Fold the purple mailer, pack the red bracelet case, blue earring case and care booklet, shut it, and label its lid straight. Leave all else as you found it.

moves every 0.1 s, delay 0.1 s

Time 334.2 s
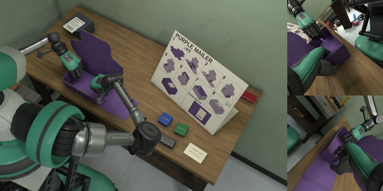C557 R447812457511598516412502548025t515525624i521568625m502563625r487564622l472566609e498748365 L405821488500600500427500568004t515459622i521439624m504441624r488443622l473442609e334759449

Ri500498500m501501500
hold
hold
R497498495502499498500t500501500m500499500l500499500
R494497490505498496500t500503500i500498500m500498500r500497500l500497500e505495492
R494497490505499496500t500505499i500497499m500499500
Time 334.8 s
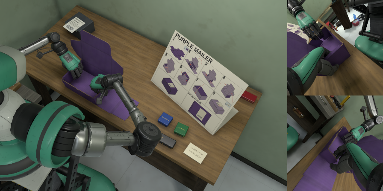C557 R446811456512598518412502547022t515528625i521565626m504565625r487566622l472568609e498748364 L405821488500600500427500568004t515459622i521439624m504441624r487444621l473442609e334759449

R496497494503499497500t501514496i500492498m501497499r500498500
Rt500503499i500498500m500499500
R500500499t500507498i500497499m500498499
Rt499493502i500503501m500500501
Rt499495502i500502501r500497500l500497500
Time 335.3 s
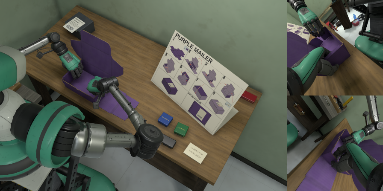C557 R445810453516596523411504546009t516537623i521560625m504563625r487563622l472565609e500746362 L405821488500600500427500568004t515459622i521439624m504441624r487444621l473442609e334759449

Rt500503499i500497500m500499500 Lt502483493m500507497r501503499
Rt500500501i500499500m500498500r500498500
Rt501508498i500496499m500497499
Rt502517494i500492497m500495498r500497500l500497500
Rt500500501i500498501m500496501
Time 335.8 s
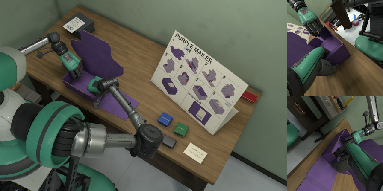C557 R445810453516596522411504546008t515537624i521559625m504561625r487560622l472562609e500746362 L405821488500600500427500568004t515459622i521440624m503442624r488444621l473442609e334759449

Rt500506498i500496499m500499500r500496500l500496500
Rt502519491i499487495m500496498
Rt505534480i499481490m500492495
Rt505532480i499479489
Rt505532480i498476488m501491496r500498500l500498500
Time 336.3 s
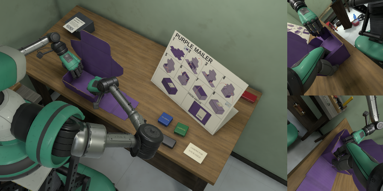C557 R445810453516596523411504546000t516544621i522557625m504556624r487556622l472558609e500746362 L405821488500600500427500568004t515459622i521440624m503442624r488444621l473442609e334759449

Rm501490496
Ri499475488r500497500
Rt505532480
Rr501493497
Rr501496498
hold
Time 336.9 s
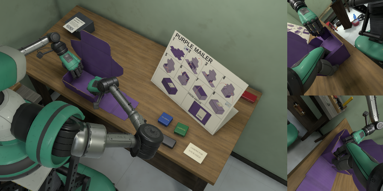C557 R445810453515596523411503546000t516545622i522557625m504555624r487553622l472556609e500746362 L405821488500600500427500568004t515459623i521440624m503442624r488444621l473442609e334759449

hold
R500501501
R501502502499500501500
R501503502498500502500
R502504502497500501500
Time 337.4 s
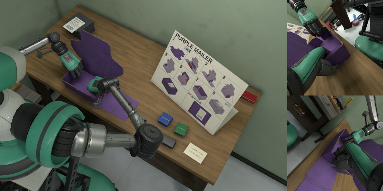C557 R445810454514597522411503546000t516544622i522556625m504555624r488553622l472556609e500746362 L405821488500600500427500568004t515459623i521440624m503442624r488444621l473442609e334759449

R502505503497500501500
R502506503r500496498
R503507503498501501500
R503508503497501501500
R504509503497500501500
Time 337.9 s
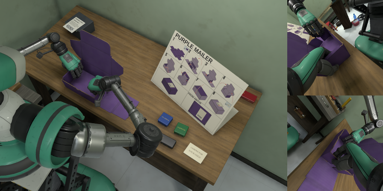C557 R445811454511598519411502546000t517544622i522556625m504555623r487552621l472556609e499747363 L405821488500600500427500568004t515460623i521440624m503442624r488444621l473442609e334759449

R504510504497500501500t505534478i498479489r501496498
Lt501483493m501507496r500502499
hold
R503510502
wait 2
R503509502t502519491i500489495m500496498r501498499
R504508502t500500501i500499500m500499500r500499500
R504507502t500499500i500501500m500501500r500501500l500501500
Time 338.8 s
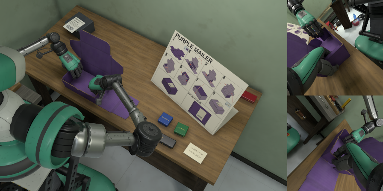C557 R445811455510598517411501545000t517544622i521556624m504555623r487552621l472556609e499747365 L405821488500600500426500568004t515460623i521440624m504442623r488445621l473442609e334759449

R504505502
R501500502t500500499i500501500m500501500r500502500l500502500
R501498501t500501499
R501497500t499492500i500506500m500507501r500508500l500507500
R500494500t499492501m500505501r500509500l500507500
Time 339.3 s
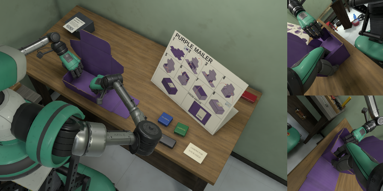C557 R446812456510598516411502546001t517541622i521558625m504557623r487554621l472557609e498747365 L405821488500600500427500568004t515460623i521440624m504442623r488445621l473442609e334759449

R500485499t499488502i500509500m500509501r500510500l500508500
R500476498500501500500t499493502i500504501m500504501r500506501l500506500
R500472498499503500500t499492501i500505501m500506501r500508501l500508500
R500474499499507501500i500501500m500503500r500504501l501504500
R501482501499512503500t500494500i500504500m500505500r500506500l501505500
